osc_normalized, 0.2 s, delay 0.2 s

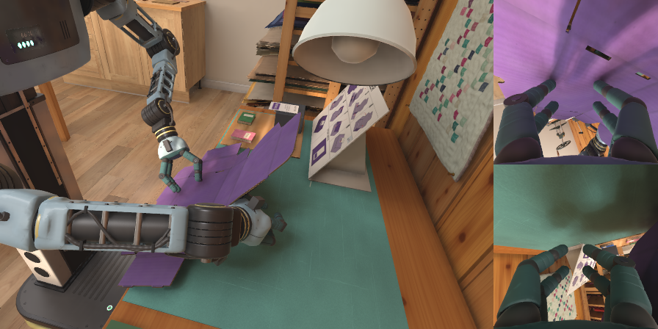R 619 -84 811, 31 75 -58, -87 46 14, 20, tips 19 -18 131, 19 18 131, -19 18 131, -19 -18 131. L 377 59 733, 58 -49 -65, 81 43 40, 52, tips 18 32 130, 19 -36 132, -19 -35 131, -19 35 131. Base. Camera 641 -495 1246, -14 79 -59, 97 22 7

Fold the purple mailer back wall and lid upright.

[0.002, 0.001, -0.001, 0.000, 0.000, 0.000, 0.65, 0.000, 0.000, 0.000, 0.000, 0.000, 0.000, 0.000, 0.000, 0.000, 0.000, 0.000, 0.000, 0.018, 0.005, -0.009, -0.131, 0.153, -0.024, -0.18, 0.000, 0.008, 0.002, 0.000, 0.000, 0.000, 0.000, 0.000, 0.000, 0.000, 0.000, 0.000, 0.000, 0.000, 0.000]
